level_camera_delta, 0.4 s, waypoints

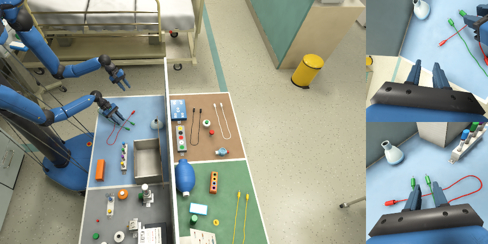R -362 1281 848, 65 64 -41, -53 0 -85, 32. L -335 1169 1051, 49 85 -21, -86 43 -28, 32. Base. Camera 1338, 4 83 55, 100 -4 0

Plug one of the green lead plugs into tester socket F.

R534541474500483500500 L500500500500500500500 B500500500
